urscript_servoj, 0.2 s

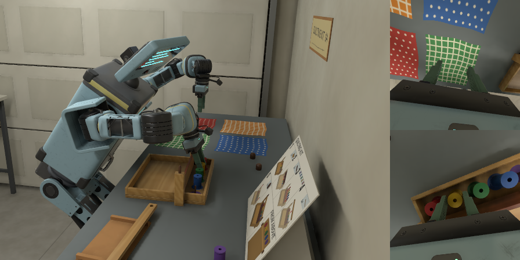R joints 139 37 -103 126 77 -83 100, 474 -139 57, 35 -6 -94, -17 -98 0, 37. L joints 154 59 -97 119 -67 99 56, 422 274 182, -1 0 -100, -9 -100 0, 59. Torso joints 300. Base. Camera 601 -1490 662, -11 94 -32, 99 13 3
servoj([2.4231, 0.6419, -1.7946, 2.2004, 1.3442, -1.4534, 1.7498]) # right
rq_move(170) # right
servoj([2.6944, 1.0356, -1.6985, 2.0801, -1.1671, 1.7319, 0.9732]) # left
rq_move(118) # left
set_torso([0.300])
set_base([0.000, 0.000, 0.0000])

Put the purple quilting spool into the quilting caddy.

servoj([2.4723, 0.6463, -1.7852, 2.1962, 1.3987, -1.4594, 1.7317]) # right
servoj([2.6962, 1.0352, -1.6973, 2.0796, -1.1657, 1.7335, 0.9736]) # left
